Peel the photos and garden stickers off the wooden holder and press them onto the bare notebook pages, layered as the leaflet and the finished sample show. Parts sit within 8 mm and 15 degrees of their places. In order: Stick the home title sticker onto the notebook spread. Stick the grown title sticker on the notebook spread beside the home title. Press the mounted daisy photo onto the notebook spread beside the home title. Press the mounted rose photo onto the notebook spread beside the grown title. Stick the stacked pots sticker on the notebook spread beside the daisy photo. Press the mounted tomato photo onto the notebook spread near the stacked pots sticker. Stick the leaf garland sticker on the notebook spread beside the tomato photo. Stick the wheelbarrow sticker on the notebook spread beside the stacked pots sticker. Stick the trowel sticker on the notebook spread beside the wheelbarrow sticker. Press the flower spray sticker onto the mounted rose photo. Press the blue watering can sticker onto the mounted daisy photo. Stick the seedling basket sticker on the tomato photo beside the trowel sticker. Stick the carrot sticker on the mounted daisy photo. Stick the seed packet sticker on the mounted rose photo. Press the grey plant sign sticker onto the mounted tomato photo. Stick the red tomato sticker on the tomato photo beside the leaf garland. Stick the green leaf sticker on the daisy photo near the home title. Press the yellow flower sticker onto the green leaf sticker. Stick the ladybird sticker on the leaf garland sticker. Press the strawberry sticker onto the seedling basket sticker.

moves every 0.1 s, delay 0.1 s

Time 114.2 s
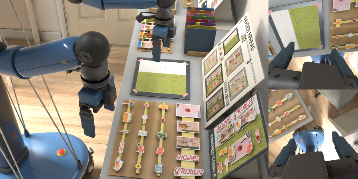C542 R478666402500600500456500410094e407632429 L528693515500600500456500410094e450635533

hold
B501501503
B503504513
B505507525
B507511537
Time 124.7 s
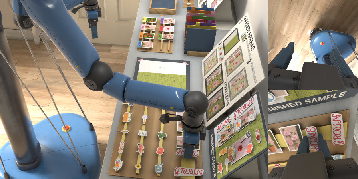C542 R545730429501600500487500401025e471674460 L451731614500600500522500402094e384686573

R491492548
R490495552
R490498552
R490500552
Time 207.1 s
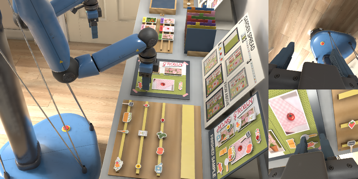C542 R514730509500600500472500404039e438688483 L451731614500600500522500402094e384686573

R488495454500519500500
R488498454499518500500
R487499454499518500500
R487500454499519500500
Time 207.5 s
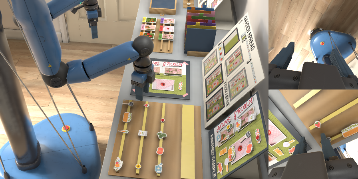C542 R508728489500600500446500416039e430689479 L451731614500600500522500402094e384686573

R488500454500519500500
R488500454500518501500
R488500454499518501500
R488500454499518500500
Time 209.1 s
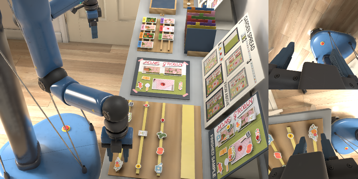C542 R488730418500600500401500512039e432688472 L451731614500600500522500402094e384686573

R500500500
hold
R500501500
R500507500
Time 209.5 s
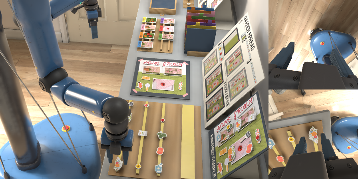C542 R488730418500600500401500513039e432688472 L451731614500600500522500402094e384686573

R500513501
R500512501500500499500
R500508500
R500504499
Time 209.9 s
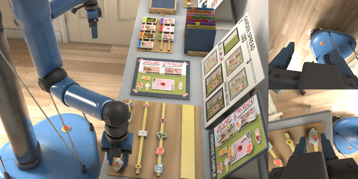C542 R488734418500600500401500513039e431688473 L451731614500600500522500402094e384686573

R500502500
hold
hold
R501500500500500500481
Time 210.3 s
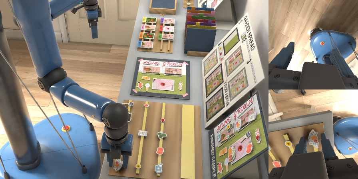C542 R488735418500600500401500513039e431688473 L451731614500600500522500402094e384686573

hold
hold
hold
hold
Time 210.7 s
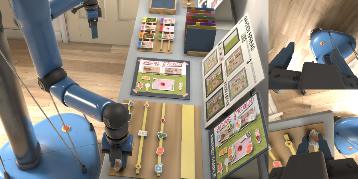C542 R488735418500600500401500513026e431688473 L451731614500600500522500402094e384686573

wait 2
R499499500500500500492
hold
R500500500
hold
R500499500
R500494500
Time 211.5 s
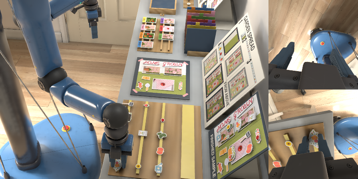C542 R488735418500600500401500513026e431688473 L451731614500600500522500402094e384686573

R500489502
R504487511
R509487523
R514489536
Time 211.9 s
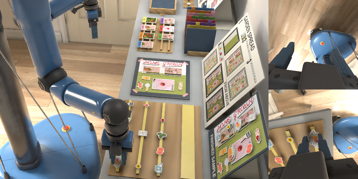C542 R489731421500600500401500513026e431688474 L451731614500600500522500402094e384686573

R517492545
R518496548
R519498548
R519500549
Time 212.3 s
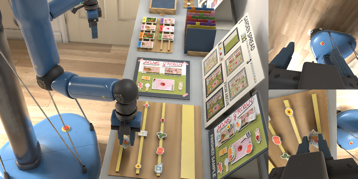C542 R497728440500600499401500513026e428689477 L451731614500600500522500402094e384686573

R519500549
R519500549
R519500549
R519501549
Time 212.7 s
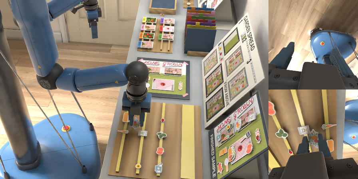C542 R506728462500600499401500513026e430689478 L451731614500600500522500402094e384686573

R519500548
R519500548
R519500549
R519500548
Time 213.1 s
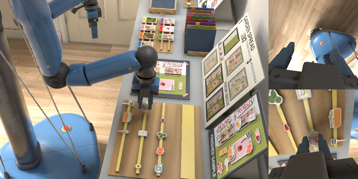C542 R514728483500600499401500513026e438688480 L451731614500600500522500402094e384686573

R519499548
R520499549
R520500549
R519500549
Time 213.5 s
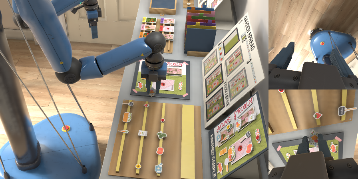C542 R523728504500600499401500513026e449685486 L451731614500600500522500402094e384686573

R519500548
R519500548
R519500548
R518502544
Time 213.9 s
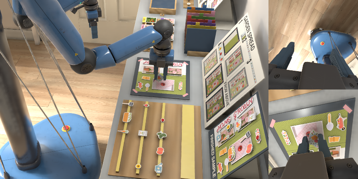C542 R531728526500600499401500513026e460680495 L451731614500600500522500402094e384686573

R515506539
R511510529
R508512519
R504508509
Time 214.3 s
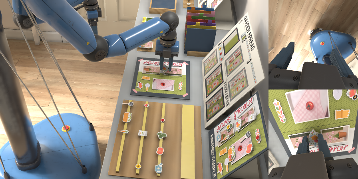C542 R537731541500600499401500513026e468675503 L452731614500600500522500402094e384686573

hold
hold
hold
R501504501
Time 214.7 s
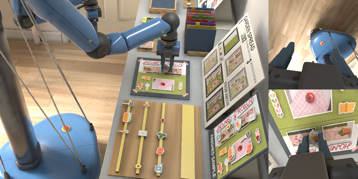C542 R538733542501600500401501513026e468674503 L451731614500600500522500402094e384686573

R501509502
R500508502
R500505501501500500510
R500502500501500500505
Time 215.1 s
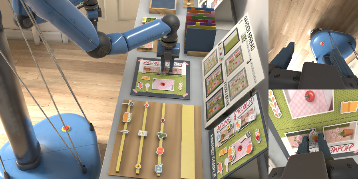C542 R538736543500600500401500513026e469674503 L452731614500600500522500402094e384686573

R500500499500500500500
hold
hold
hold
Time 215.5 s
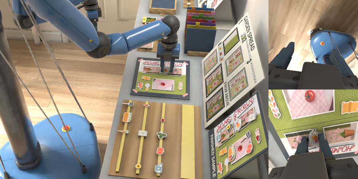C542 R538736543500600500401500513031e469674503 L451731614500600500522500402094e384686573

hold
R500496500
R500493500500500500478
R499495500
hold
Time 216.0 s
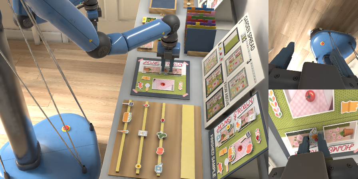C542 R538734543500600500401500513008e468674503 L451731614500600500522500402094e384686573

hold
hold
R500503500
R500506500
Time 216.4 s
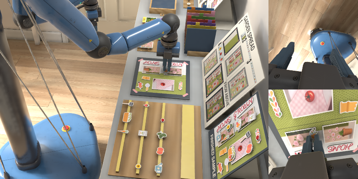C542 R538735543500600500401500513008e468674503 L451731614500600500522500402094e384686573

R500504500
R500502500
hold
hold
R500495500
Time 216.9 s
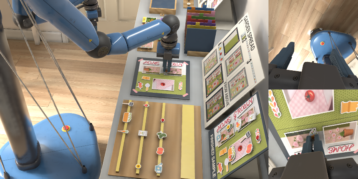C542 R538735543500600500401500513008e469674503 L451731614500600500522500402094e384686573

R500489498500500500526
R499485487
R496486473
R494489459
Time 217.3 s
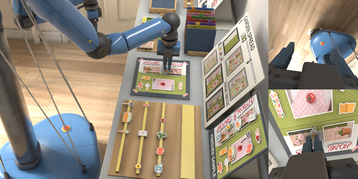C542 R538731539500600500401500513020e466676500 L452731614500600500522500402094e384686573

R494492449
R494496446
R493499446
R493500445
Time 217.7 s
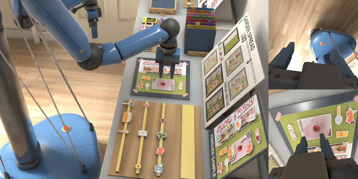C542 R535728517500600501401500513034e459682490 L451731614500600500522500402094e384686573

R493500445
R493500445
R494500445
R494500445
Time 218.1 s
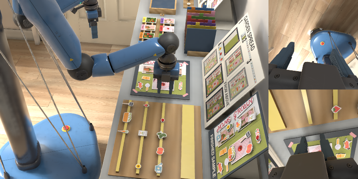C542 R531728493500600501401500513034e453684482 L451731614500600500522500402094e384686573

R493500445
R493500445
R494500445
R494500445
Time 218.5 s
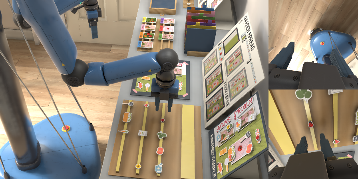C542 R528728469500600501401500513034e450685475 L451731614500600500522500402094e384686573

R494500445
R494500446
R494500445
R493500445
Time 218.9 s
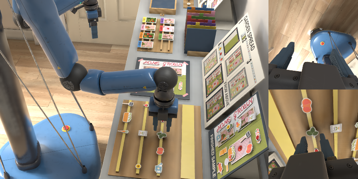C542 R524728441500600501401500513034e451684469 L451731614500600500522500402094e384686573

R494500446
R494501450
R495502456
R496504467
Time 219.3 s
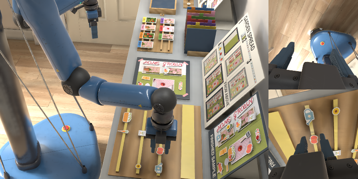C542 R522728422500600501401500513034e454682461 L451731614500600500522500402094e384686573

R498504478
R499503489
hold
hold
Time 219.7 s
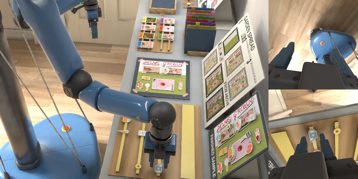C542 R521730413500600500401500513034e455681458 L451731614500600500522500402094e384686573

hold
hold
R500506500
R500512500500499500500
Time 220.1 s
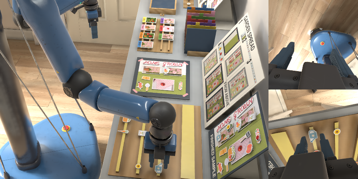C542 R521730413500600500401500513034e455681458 L451731614500600500522500402094e384686573

R500512500
R500508500
R500505500
hold
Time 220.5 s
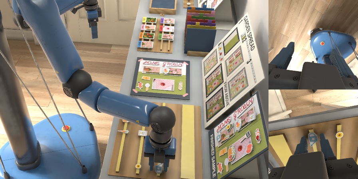C542 R521735413500600500401500512034e455681458 L451731614500600500522500402094e384686573

hold
R500500500500500500481
hold
hold
hold
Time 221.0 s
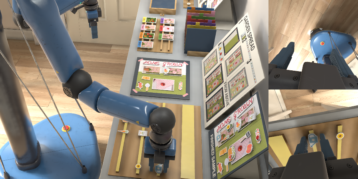C542 R521735413500600500401500512024e455681458 L451731614500600500522500402094e384686573

hold
hold
hold
R500499500500500500491
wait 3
R500495500
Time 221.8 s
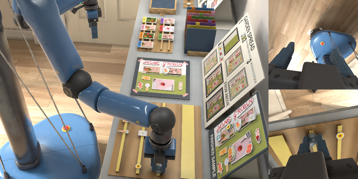C542 R521735413500600500401500512022e455681458 L451731614500600500522500402094e384686573

R499490503
R499487513
R498487525
R498489538
